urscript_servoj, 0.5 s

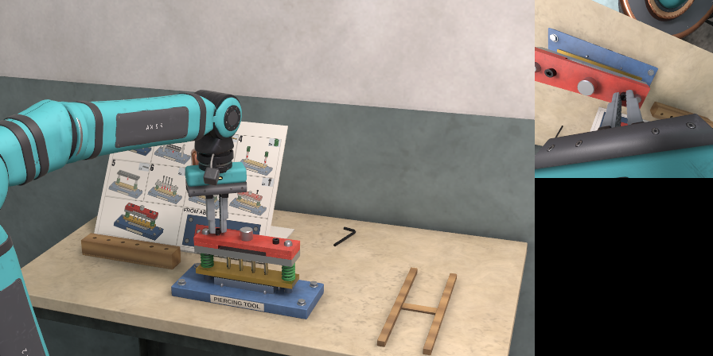R joints 12 -16 115 0 81 -47, 475 -87 140, -1 0 -100, -58 81 0, 11. Camera -814 -769 776, 86 38 -35, 40 -92 -1
servoj([0.2067, -0.2863, 2.0151, -0.0002, 1.4178, -0.8280])
rq_move(230)

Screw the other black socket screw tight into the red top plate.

servoj([0.2063, -0.2876, 2.0188, 0.0005, 1.4125, 0.4236])
rq_move(255)
